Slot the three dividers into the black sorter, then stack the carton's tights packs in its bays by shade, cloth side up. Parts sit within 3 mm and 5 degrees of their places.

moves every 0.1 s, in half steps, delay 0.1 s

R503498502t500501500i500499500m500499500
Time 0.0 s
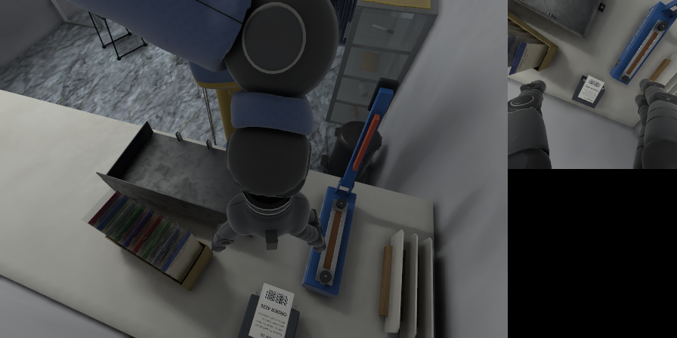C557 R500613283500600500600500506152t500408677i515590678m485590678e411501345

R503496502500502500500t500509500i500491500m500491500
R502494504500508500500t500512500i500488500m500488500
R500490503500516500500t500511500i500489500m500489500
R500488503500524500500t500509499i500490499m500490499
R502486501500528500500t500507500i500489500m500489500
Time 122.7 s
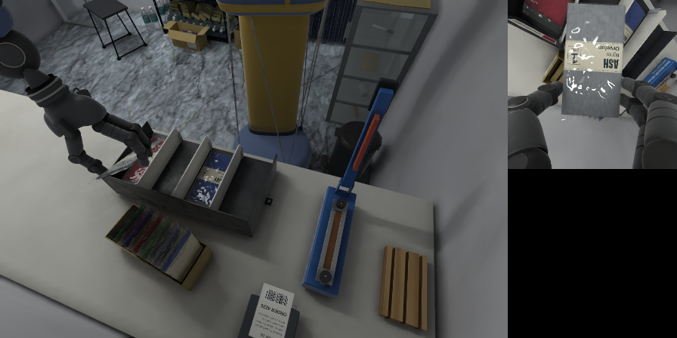C557 R417619332529594484595473513093t500439677i515557678m485554678e336509434

R536542516531520512500e563496419
R534546517531520512500
R537548517529520514500
R537548517529520514500
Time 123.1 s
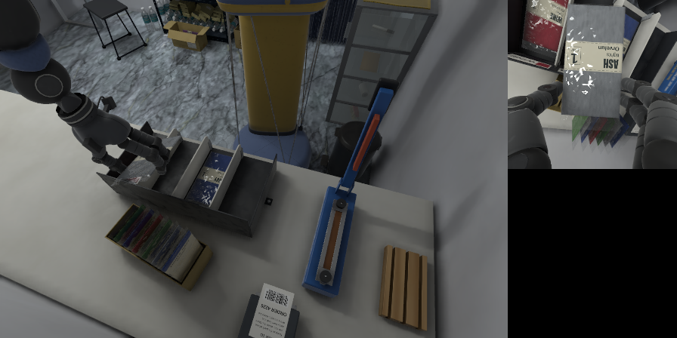C557 R425630336519598505598481490093t500439677i515557678m485554678e351508414

R538548515531520512500
R536550516531520512500
R534544515526518511500
R528536513522516511500e559524449
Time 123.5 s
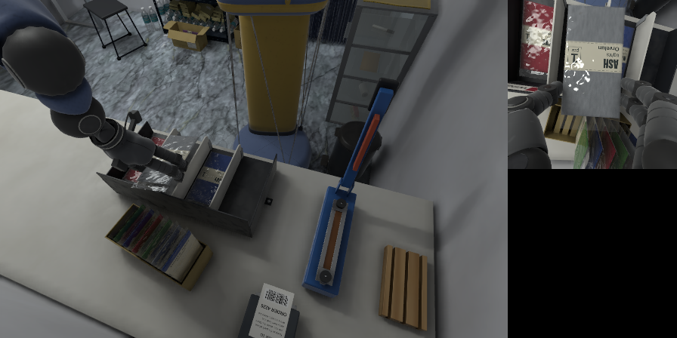C557 R432641339513596524596493473093t500440677i515557678m485554678e365514400

R519524511514510508500
R511512508509506504500
R506504505
hold
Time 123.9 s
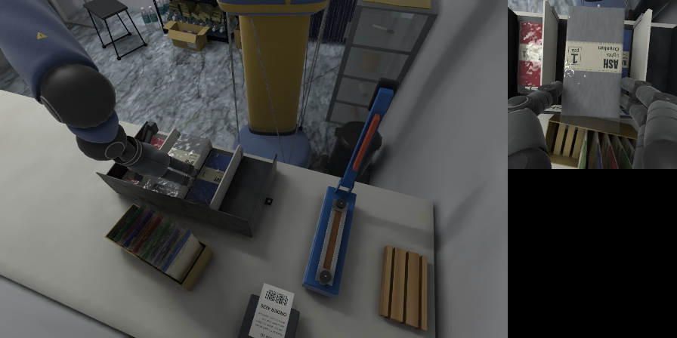C557 R435646341511594532594500466093t500440677i515557678m485554678e370516395

R503498502500500500500
hold
hold
hold
R503500502
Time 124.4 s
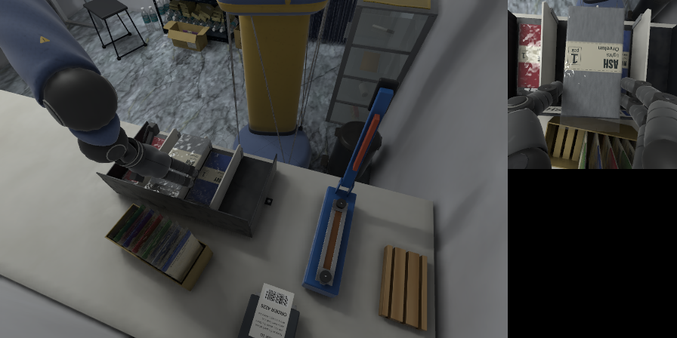C557 R435646341511594533594501466093t500440677i515557678m485554678e371517395

R503506502499500502500
R502516501
R502524501498500503500
R502526501
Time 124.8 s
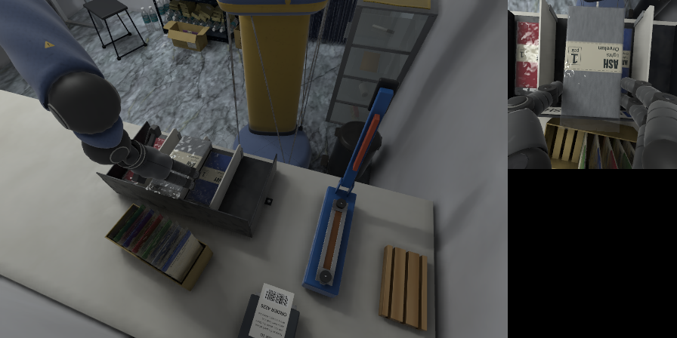C557 R435650341510594532594501466093t500440677i515557678m485554678e371519394

R503522502
R503514502497500500500
R502508504t500508500i500492500m500497500
Rt500503500i500497500m500499500
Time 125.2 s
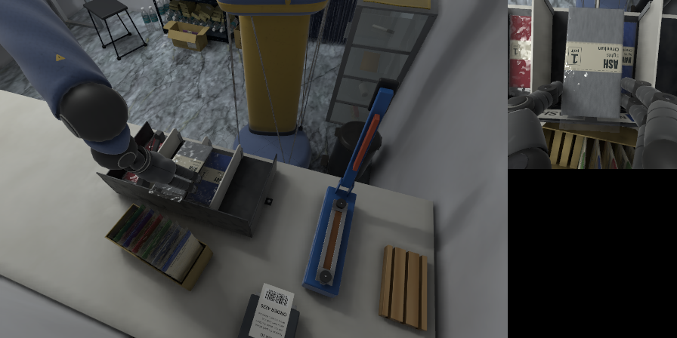C557 R435654341509595531594502466093t500440677i515557678m485553678e371521394

Rt500499500i500501500m500501500
R502498501t500498500i500502500m500502500
Rt500496500i500503500m500504500
Rt500496500i500504500m500505500
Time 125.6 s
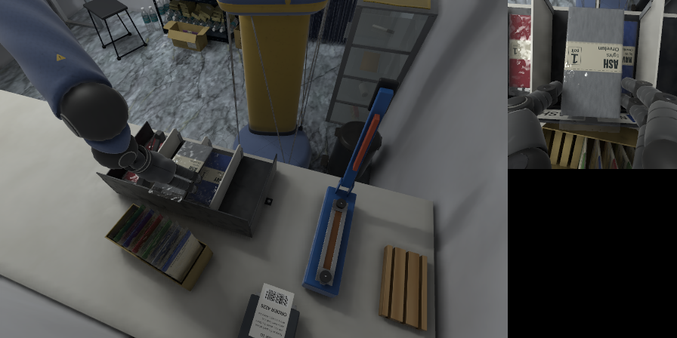C557 R435654341509595531594502466097t500438677i515559678m485555678e371521394

Rt500491500i500509500m500512500
Rt500495500i500507500
hold
hold
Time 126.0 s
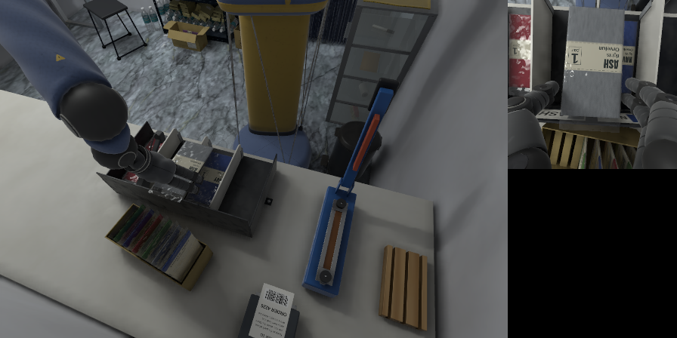C557 R435654341510595531594502466113t500431677i515567678m485566679e371521394

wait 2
R503496502
R504490505
R504482508
R507468515
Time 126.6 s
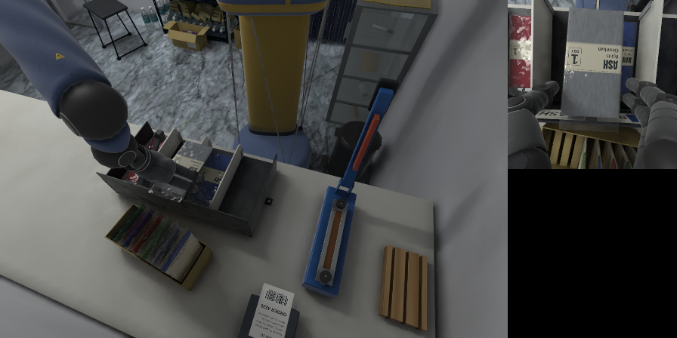C557 R436652341510595530594501466113t500431677i515567678m485567678e371520394

R509462521496500502500e490478510
R513470534487500505500e474476523
R516484546477500508500
R522496555469500509500
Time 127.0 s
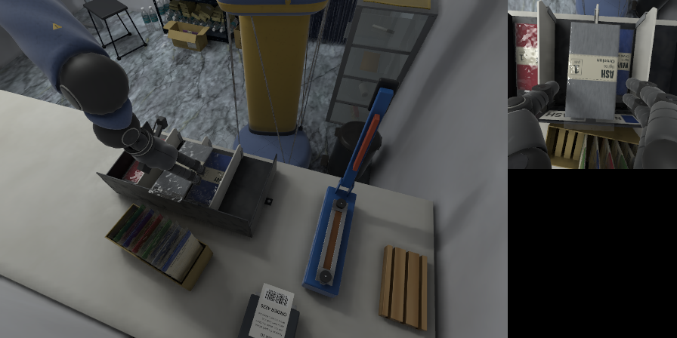C557 R437647346507597524594502466113t500431677i515567678m485567678e367516397

R525504557465500512500
R527506559465500512500
R526508560466498510500e484498516
R524508559474498509500e490502507
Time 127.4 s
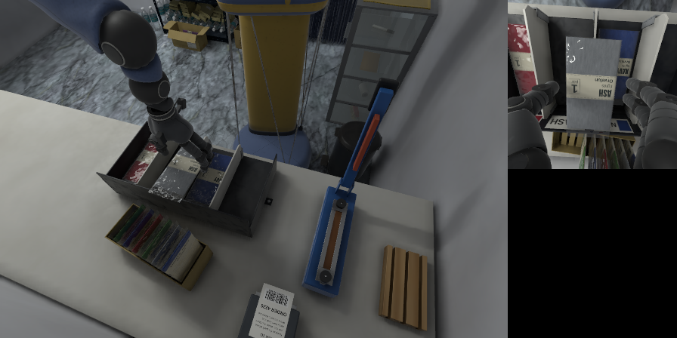C557 R442649357498600500594502466113t500431677i515567678m485567678e360515403

R522510558484500506500e497510500
R520512551493500503500e498516499
R517512544497500500500e497514500
R513508534
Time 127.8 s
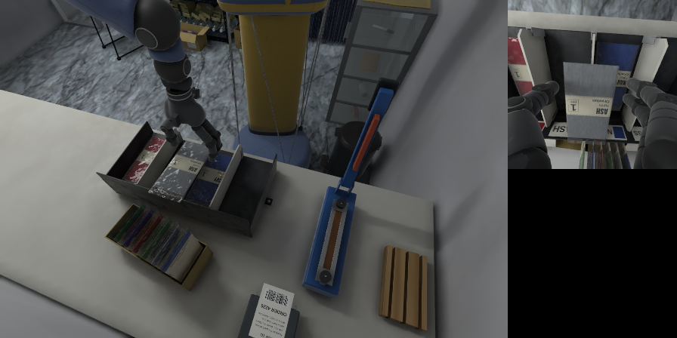C557 R446652367495599489594501466113t500431677i515567678m485567678e360516403

R509504521
R505500511
hold
hold
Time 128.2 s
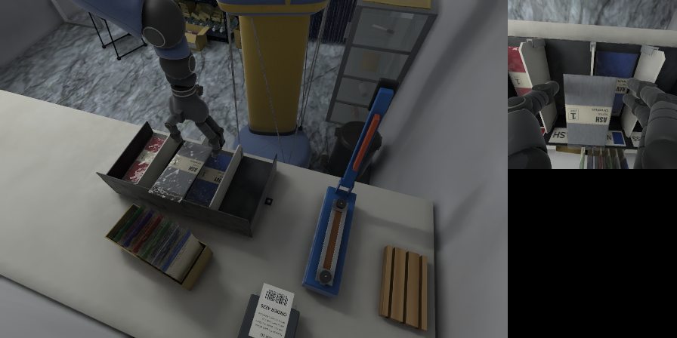C557 R447653371495599489594501466113t500431677i515567678m485567678e360517403

hold
R502502501
R500506503
R499510502
R499512502500502500500
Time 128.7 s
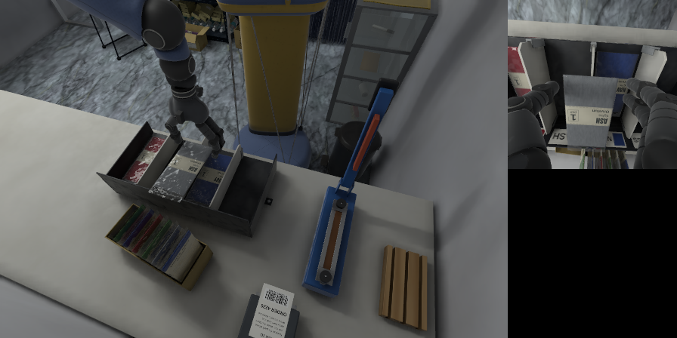C557 R447654371495599489594501466113t500431677i515567678m485567678e360518403

R499510502
R500504503
R502500501
Rt500505500i500496500m500497500
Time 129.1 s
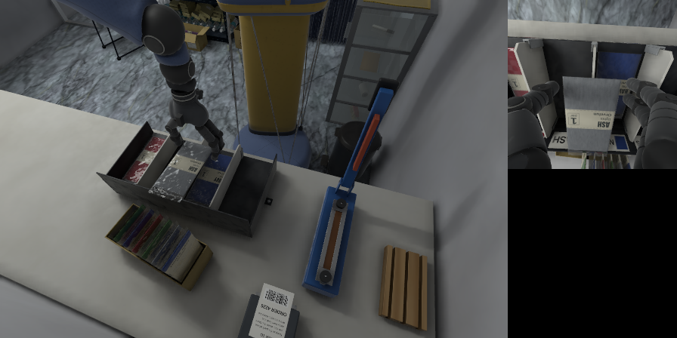C557 R446656371495599489594501465113t500431677i515567678m485567678e360519403

Rt500513500i500488500m500489500
hold
Ri500488500m500489500
Rt500495500i500499500m500501500
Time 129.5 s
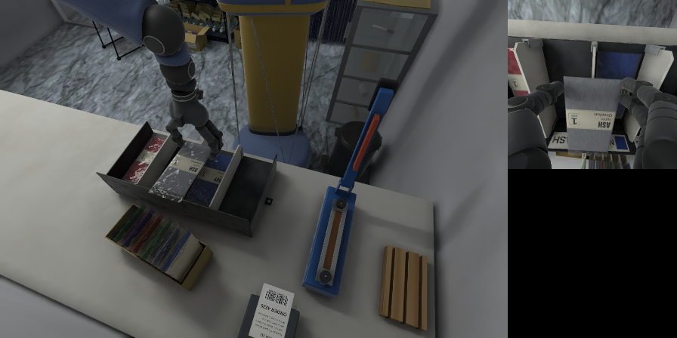C557 R446656371495599489594501465096t500440677i515559678m485559678e360520403

Rt500499500i500497500m500499500
Rt500505500i500495500m500497500
Rt500508500i500493500m500494500
Rt500510500i500489500m500490500
Rt500510500
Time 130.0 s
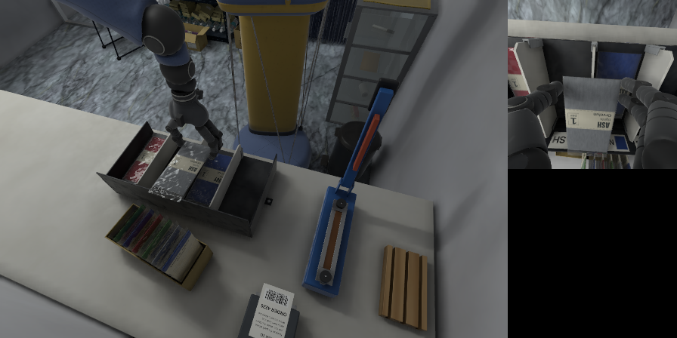C557 R446656371495599489594501465096t500439677i515557678m485558678e360519403

Rt500511500i500489500
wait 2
R502494504
R502492504
R504486505
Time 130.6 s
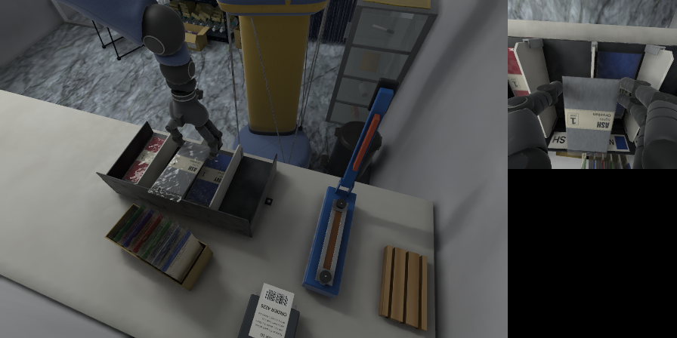C557 R446656371495599489594501465095t500438677i515556678m485556678e360519403

R504480508
R501476516503500500500
R495476528e483486517
R485482551506498499500e466490530
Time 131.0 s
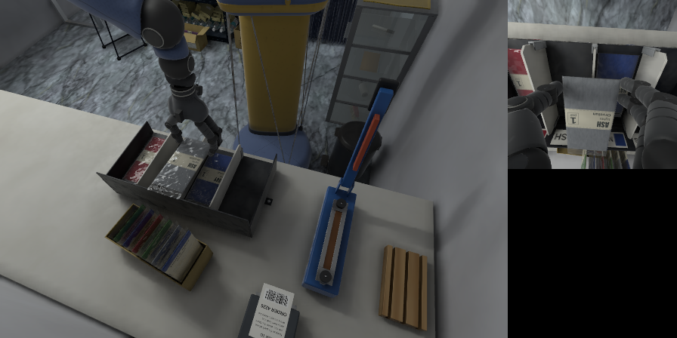C557 R446652373495599490594501465095t500438677i515556678m485556678e358517405

R476488574508498496500e456500545
R473496589510498497500e447508550
R477500590510498497500e456512545
R492506580e473516527
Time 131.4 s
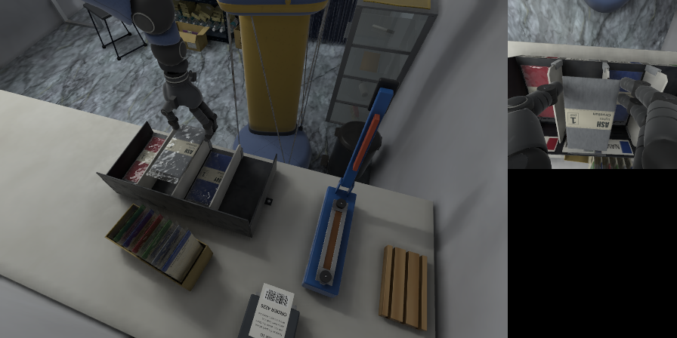C557 R441650388497600495594501467095t500438677i515556678m485556678e349517414

R507514566e489516509
R513530547503500500500
R512546528
R505566511
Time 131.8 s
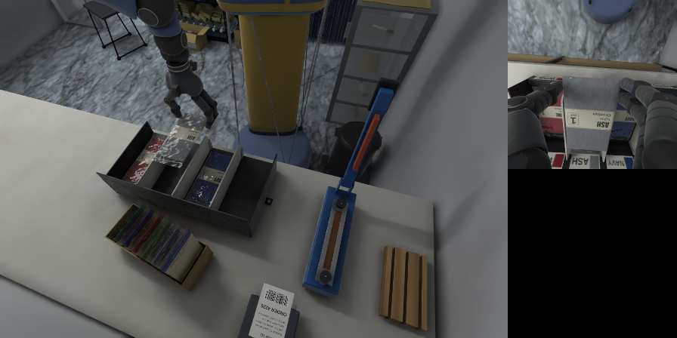C557 R442656400498600497594501467095t500438677i515556678m485556678e349522413

R498572499
R497566493e491564506
R499550494e485564514
R501530498e487546515
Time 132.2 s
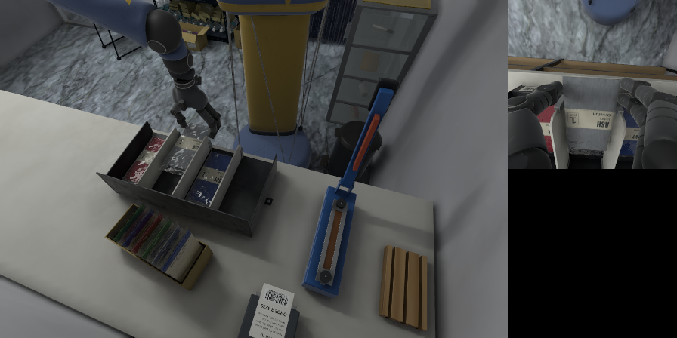C557 R442670400498600498594501467095t500438677i515556678m485556678e349535412

R502516501e492526511
R503504500
hold
hold
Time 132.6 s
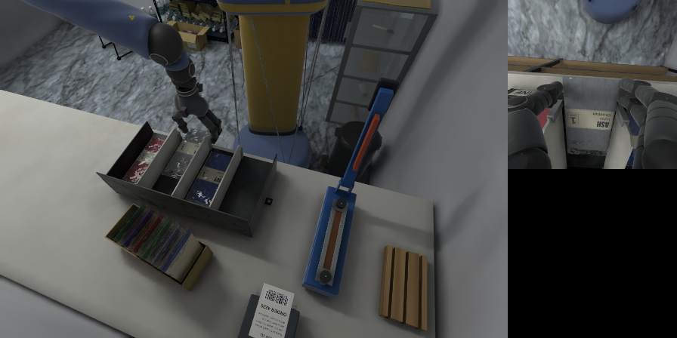C557 R441674400498600498594501467095t500438677i515556678m485556678e349538413

hold
R502500501
R501504498
R501506496502500501500
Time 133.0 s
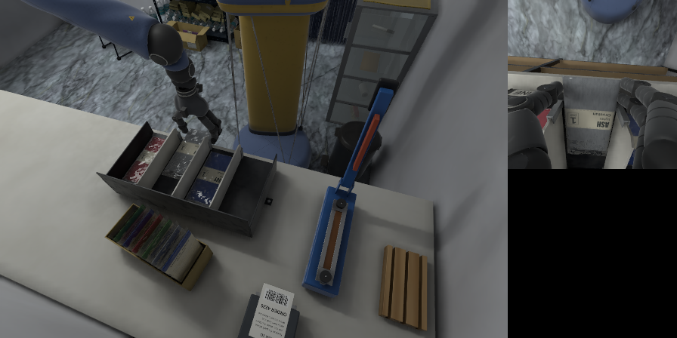C557 R441674399498600498594501467095t500438677i515556678m485556678e349538413

R500504497t500509500i500493500m500494500
Rt500503500i500498500m500498500
R502500501t500499500i500501500m500501500
Rt500498500i500502500m500502500
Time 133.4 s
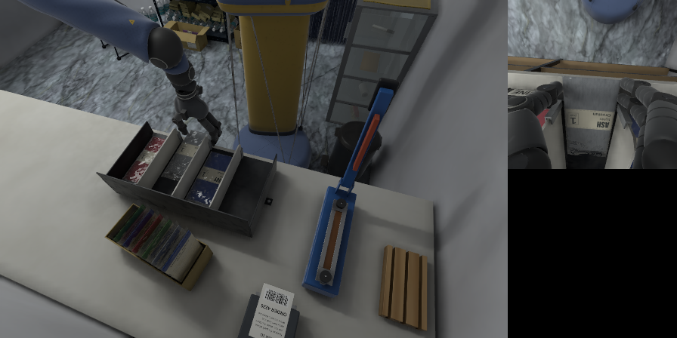C557 R441675399498600499594501467097t500437677i515557678m485557678e349539413

Rt500497500i500503500m500504500
Rt500496500i500504500m500505500
Rt500493500i500510500m500509500
Rt500496500
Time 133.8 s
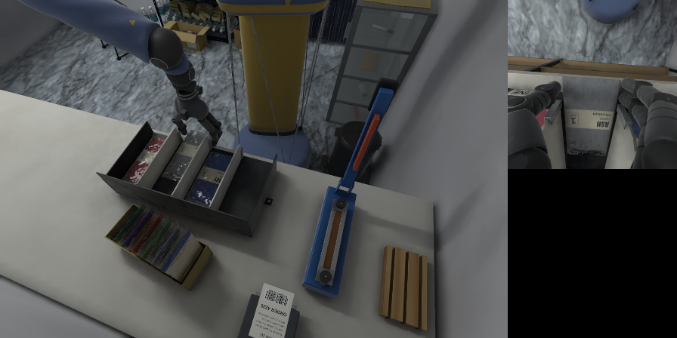C557 R441675399498600499594501467104t500434677i515560678m485561679e349539412

hold
hold
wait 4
R505496511
R508494523
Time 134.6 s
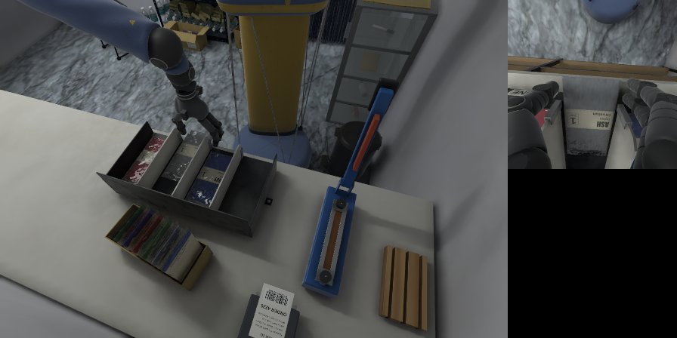C557 R441675399498600499594501467113t500431677i515567678m485567679e349539413

R516490543
R520488561503500500500
R512486573e490506510
R493486571501502498500e473500530
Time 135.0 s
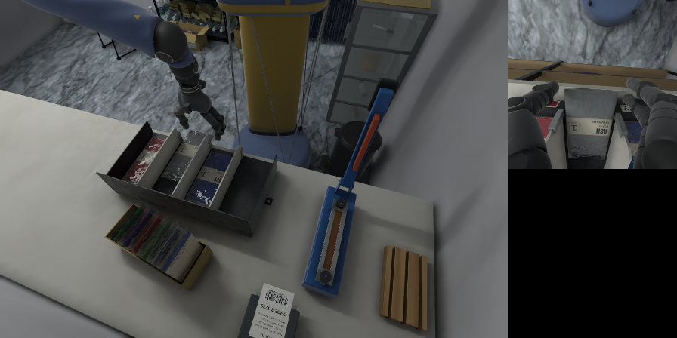C557 R444674406498600499594501467113t500431677i515568678m485567679e350540412

R455490559e443496570
R426496541
R428498517e426506602
R450500494e448518579
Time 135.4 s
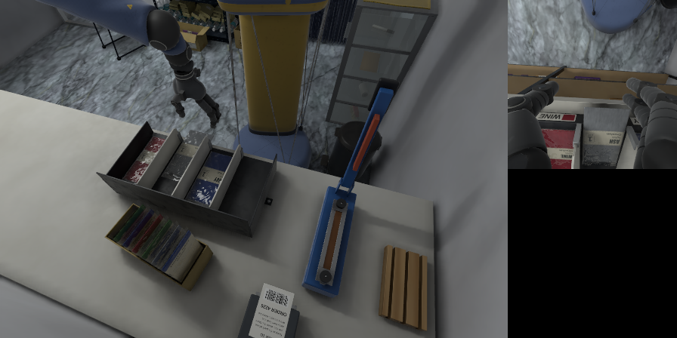C557 R433673419499600499594501466114t500431677i515568678m485567679e336540429

R471498469e472512546
R483496456
R485498445
R484496444
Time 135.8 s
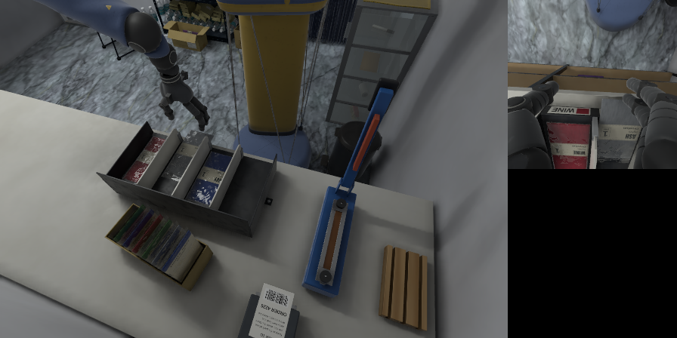C557 R427673414499600500594501466114t500431677i515568678m485567679e333541434

R481498444
R483498448
R488498459499500502500
R493496473e501494498
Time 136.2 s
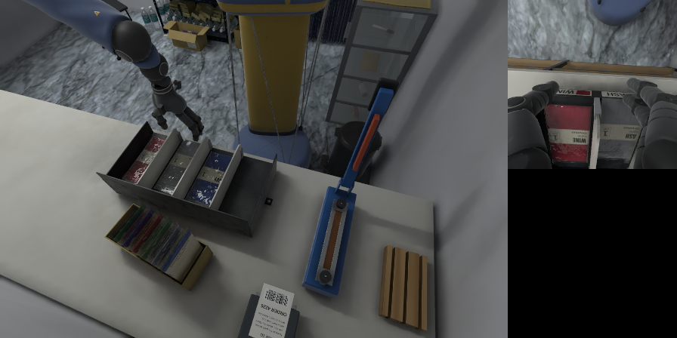C557 R423673402499600500594501466114t500431677i515568678m485567679e333540434

Re500492500
Rm500501500
R502498501
R502498501
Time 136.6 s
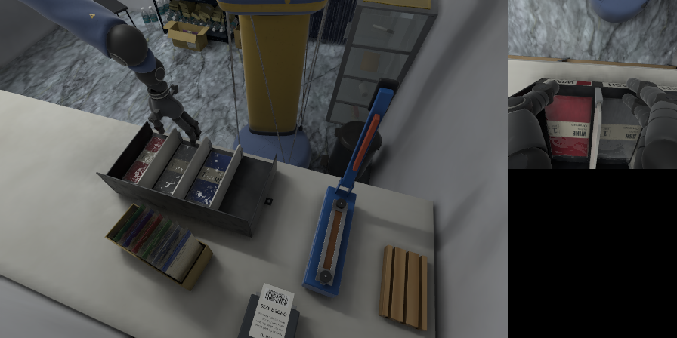C557 R422673398499600500594501466114t500431677i515568678m485567679e334539433

R502496501
R502492504
R504486505
R506476509
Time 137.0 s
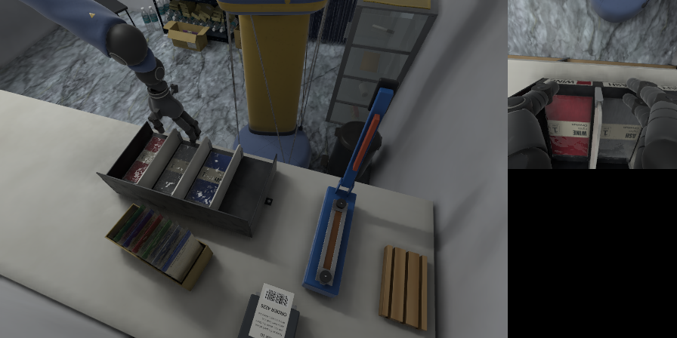C557 R422672398499600500594501466114t500431677i515568678m485567679e333538433

R506466509
R506456509498498499500
R505450504497494498500
R501450491491490496500
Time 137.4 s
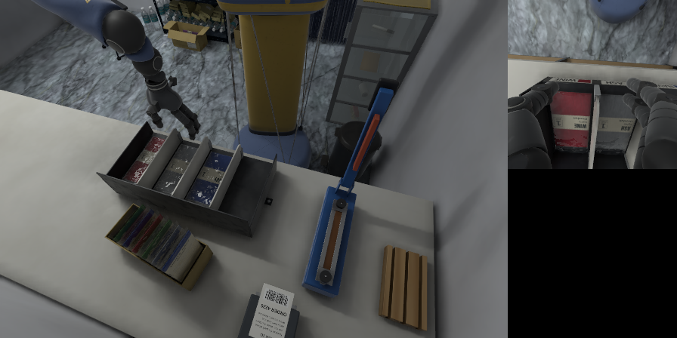C557 R422664400500600498595500468114t500431677i515568678m485567679e331535436

R498452476485486494500
R495452462479480492500e465484566
R493454451475476490500
R492456445474474489500
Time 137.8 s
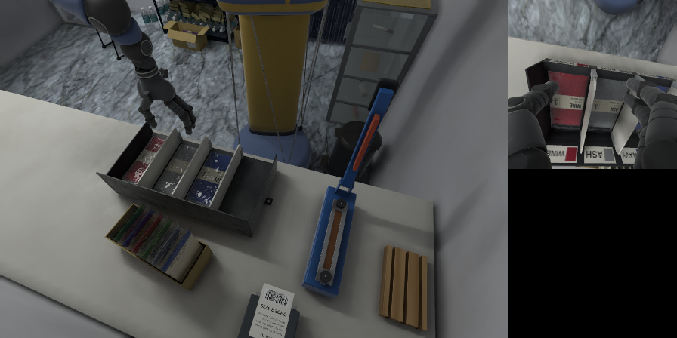C557 R421654392506599485598491482114t500431677i515568678m485567679e325532448

R492456443473474490500
R492460440473474490500
R490464439474474489500
R489468436472474487500e472510581
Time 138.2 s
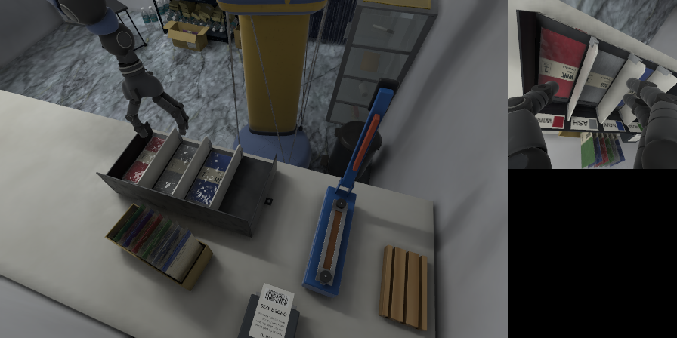C557 R419646379517594470598483503114t500431677i515568678m485567679e319533463

R489470433472474487500e477506570
R490472429472474487500
R489476426472474487500
R488478425472476487500
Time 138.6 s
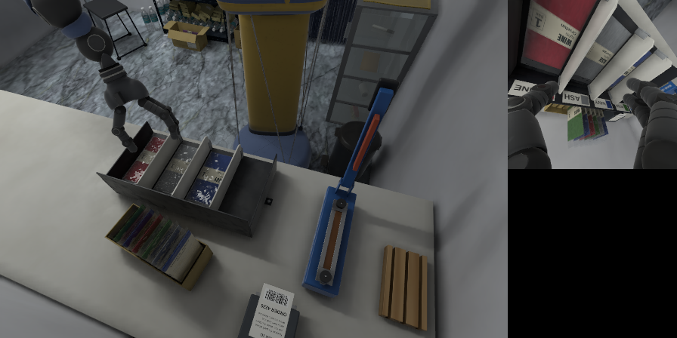C557 R417641364532585458594478526114t500431677i515568678m485567679e317534473

R486480423472476487500
R486482423469474488500
R488484425471474489500
R489488426472474487500e503510490
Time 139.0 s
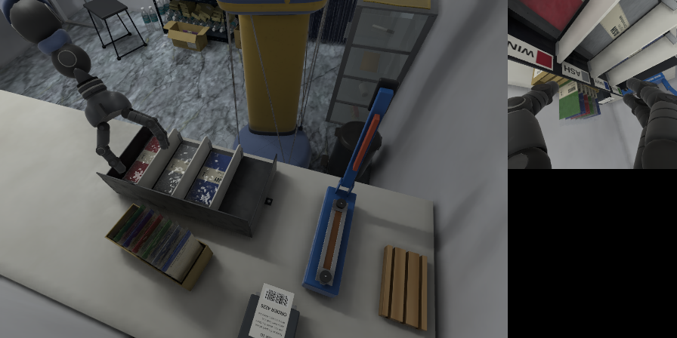C557 R414637347546573449586478547114t500431677i515568678m485567679e316537475

R492494425472474487500e506510477
R491502427471474489500e508514471
R490508429471476489500
R491514430472476487500
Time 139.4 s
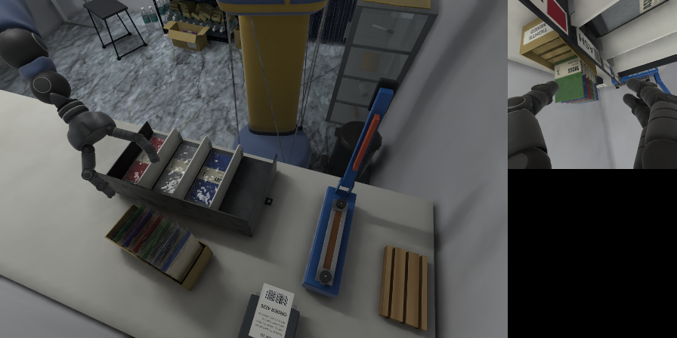C557 R412636333560560447575482564114t500431677i515568678m485567679e317538471

R493520431474474489500
R496528433473474490500
R496530433473476490500
R495526442474480491500
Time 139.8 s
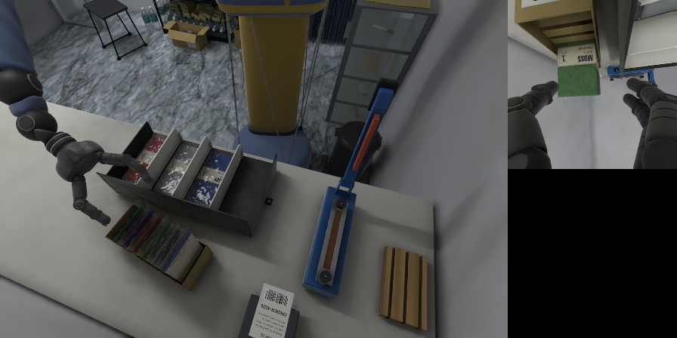C557 R410642317575544451558492581114t500431677i515568678m485567679e323546455

R498522452479482492500
R499514467485488494500e528532451
R501508481491494496500
R502500494494498498500
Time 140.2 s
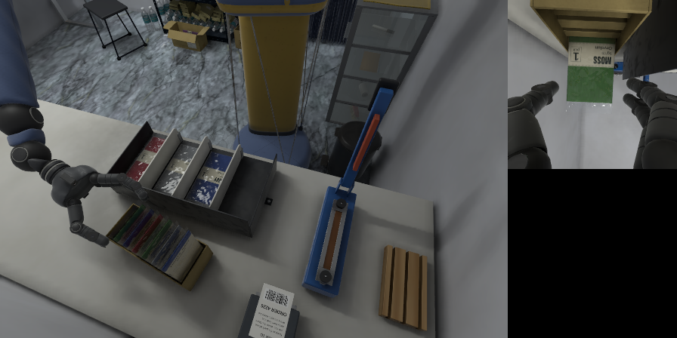C557 R409645309582535454549499587114t500431677i515568678m485567679e328552446

hold
hold
hold
R507498497
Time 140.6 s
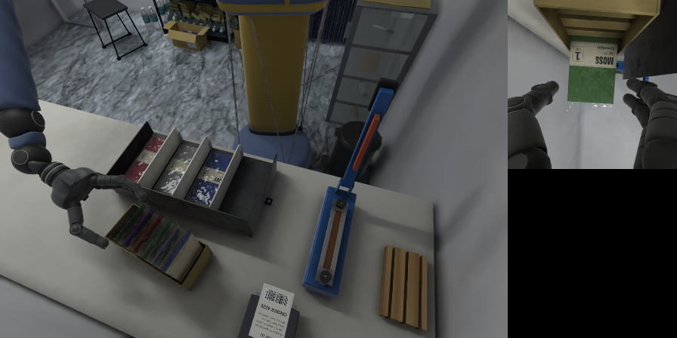C557 R409645309582534454549500587114t500431677i515568678m485567679e328553446

R513500495
R521504491
R527508490
R531510488500500497500
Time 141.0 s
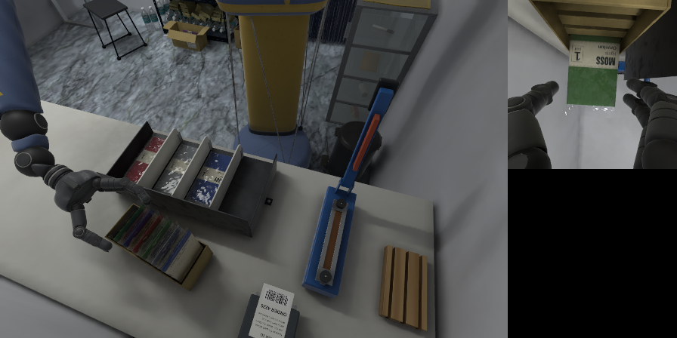C557 R413647306582534454549500587114t500431677i515568678m485567679e330554443

R529510487
R524506490
R516500494
R507498500
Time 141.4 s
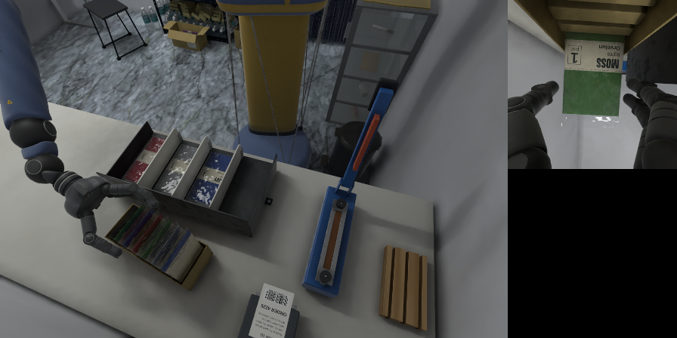C557 R417649304583533454549500587114t500431677i515568678m485567679e332557440

hold
Rt500505500i500496500m500497500
Rt500512500i500488500m500489500
Rt500512500
Ri500488500m500489500
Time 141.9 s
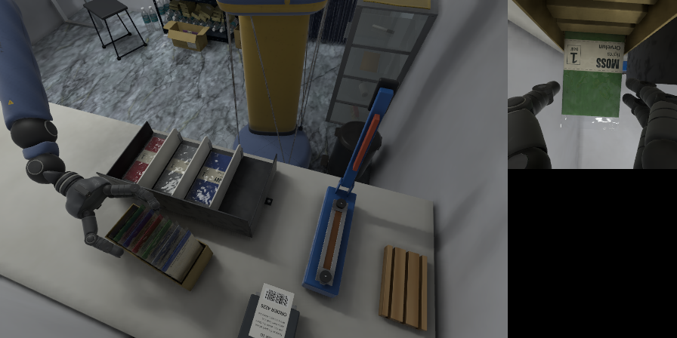C557 R417649304583533454549500587101t500438677i515561678m485562679e332557440

Rt500494500i500499500m500501500
Rt500498501i500497500m500501500
Rt500503501i500495500m500498500
Rt500511500i500490500m500491500
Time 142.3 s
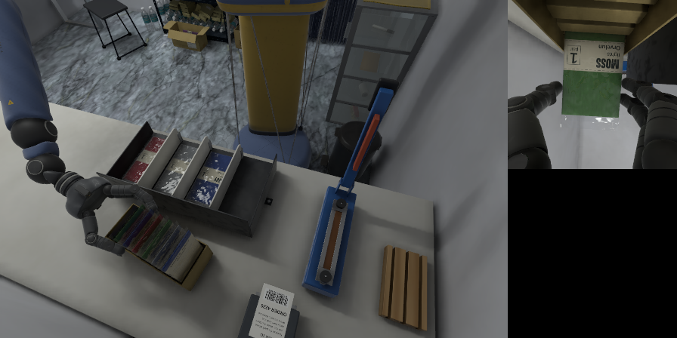C557 R417649304583533454549500587099t500437677i515558678m485558679e332557440

Ri500490500
Rt500511499i500488499m500492499
hold
Ri500488500
Ri500489500m500495500
